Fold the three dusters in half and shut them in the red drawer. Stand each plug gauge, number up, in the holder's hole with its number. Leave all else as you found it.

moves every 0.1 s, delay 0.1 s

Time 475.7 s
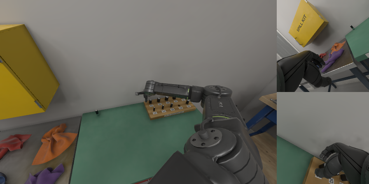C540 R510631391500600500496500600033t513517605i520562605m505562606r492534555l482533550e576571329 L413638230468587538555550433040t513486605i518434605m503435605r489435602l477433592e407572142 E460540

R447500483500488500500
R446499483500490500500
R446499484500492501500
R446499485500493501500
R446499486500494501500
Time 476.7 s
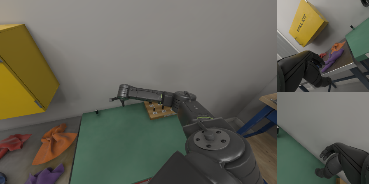C540 R469631381500600500476500597033t513517605i520562605m505562606r492534555l482533550e550584336 L413638230468587538555550433040t513486605i518434605m503435605r489435602l477433592e407572142 E460540

R449499489500495501500
R451500490501495501500
R452500490501495501500
R453499490501496500500
R454499490500496500500
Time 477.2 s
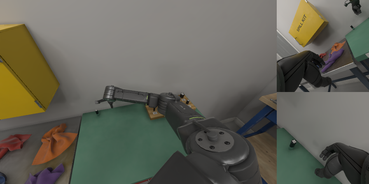C540 R452631378500600500471500596033t513517605i520562605m505562606r492534555l482533550e533587336 L413638230468587538555550433040t513486605i518434605m503435605r489435602l477433592e407572142 E460540

R455499491500496500500
R457499491500496501500
R459499492501496501500
R461500492501496501500
R465502494
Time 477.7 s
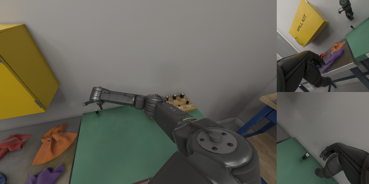C540 R434631374500600500465500594033t513517605i520562605m505562606r492534555l482533550e518587334 L413638230468587538555550433040t513486605i518434605m503435605r489435602l477433592e408572142 E460540

R471506496500497500500
R480513500
R488519503
R495516504
R499511503501500501500
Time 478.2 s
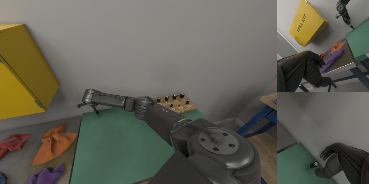C540 R425634374501600499463501593033t513517605i520562605m505562606r492534555l482533550e506587330 L413638230468587538555550433040t513486605i518434605m503435605r489435602l477433592e408572142 E460540

hold
hold
hold
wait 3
R502500501
hold
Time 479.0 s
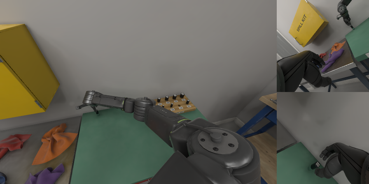C540 R424637374500600500462500593033t513517605i520562605m505562606r492534555l482533550e505587329 L413638230468587538555550433040t513486605i518434605m503435605r489435602l477433592e408572142 E460540

hold
hold
R501502500t500501500i500499500m500499500
R501506500t500506499i500497499m500497499r500500499
R501509500t500501500i500499500m500499500r500501500e498500499
R502512500
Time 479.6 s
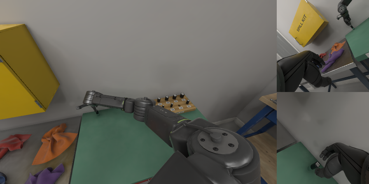C540 R424638375500600500463500593030t513518605i520560605m505561605r492534555l482533550e505588329 L413638230468587538555550433040t513486605i518434605m503435605r489435602l477433592e408572142 E460540

R501513500t500499500r500500501
R502513500
R501512499
R501511499
R501508499
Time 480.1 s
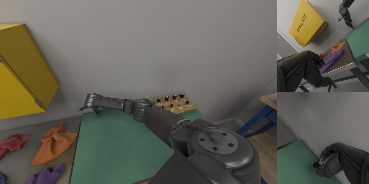C540 R424642375500600500463500593029t513519604i520560605m505560606r492534556l482533550e504588328 L413638230468587538555550433040t513486605i518434605m503435605r489435602l477433592e407571142 E460540

hold
hold
hold
hold
Rt500502500i500497500m500497500
Rt500504500i500495500m500494500
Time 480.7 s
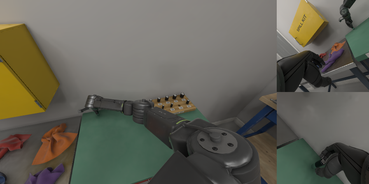C540 R424645375500600500463500593029t513519604i520560605m505560606r492534556l482533550e504589328 L413638230468587538555550433040t513486605i518434605m503435605r489435602l477433592e407571142 E460540

Rt500504500i500494500
Rt500504500i500494500m500494500
Rt500504500i500494500m500494500
Ri500494500m500494500
Rt500503500i500494499m500494499
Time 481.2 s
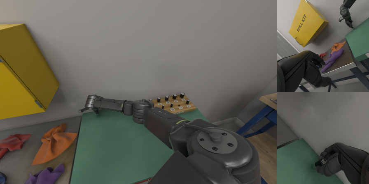C540 R424645375500600500463500593015t513525604i520552606m505552606r492534556l482533550e504589328 L413638230468587538555550433040t513486605i518434605m503435605r489435602l477433592e407571142 E460540

Rt500501500i500499499m500499499
Rt500506498i499498499m500498498r500500499
Rt501511497i499497499m500497498r500500497l501500498
Rt501511497i499495499m500495498
hold
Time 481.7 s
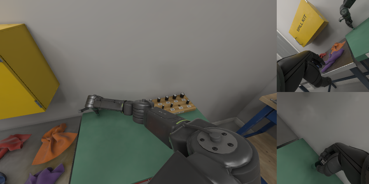C540 R424645375500600500463500593012t513526604i520550605m505550605r492534554l482533549e504589328 L413638230468587538555550433040t513486605i518434605m503435605r489435602l477433592e407571142 E460540

Ri499494498m500494498r500500498l500500498
Rr500500498
Rr500500498l500500498
hold
Rr500500498l501501498
R501498500
R501490500
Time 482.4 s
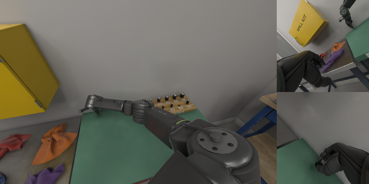C540 R424645375500600500463500593011t513526604i520549605m505550605r492534551l482533545e504589328 L413638230468587538555550433040t513486605i518434605m503435605r489435602l477433592e407571142 E460540

R502482500m500495498r500501498l500500498
R503475500
R506473500
R514476501
R522481502r499501499l500501500
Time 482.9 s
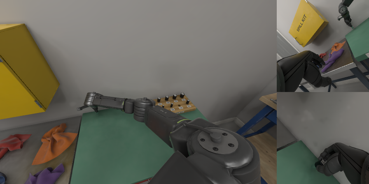C540 R424639375500600500463500593011t513526604i520549605m505550605r492534548l482534543e506588329 L413638230468587538555550433040t513486605i518434605m503435605r489435602l477433592e407571142 E460540

R529486502
R534490502
R538492503499501500500e537499512
R540492503
R541492503
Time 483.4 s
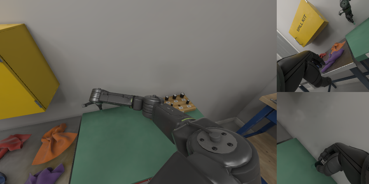C540 R434634376500600501463499593011t513526604i520549605m505550605r491535547l482535543e517588333 L413638230468587538555550433040t513486605i518434605m503435605r489435602l477433592e407571142 E460540

R543492503
R544492504500501500500
R545492504
R546492504
R546491504500501499500
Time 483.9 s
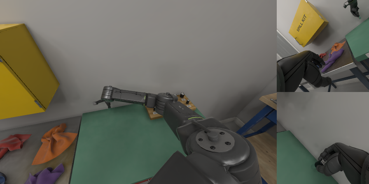C540 R448631377499600500464500593011t513526604i520549605m505550605r491535547l482535543e533587336 L413638230468587538555550433040t513486605i518434605m503435605r489435602l477433592e407571142 E460540

R547491503
R548491504
R549491504499501500500e544485499
R550492504499501500500e545483497
R550491505e544482495
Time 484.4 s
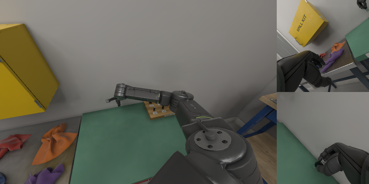C540 R467628378500600501465499594011t513526604i520549605m505550605r491535547l482535543e549584336 L413638230468587538555550433040t513486605i518434605m503435605r489435602l477433592e407571142 E460540

R551492504500501500500e544481493
R551492505e544479491
R552493504500502500500
R552494505500503500500
R552494505499505500500
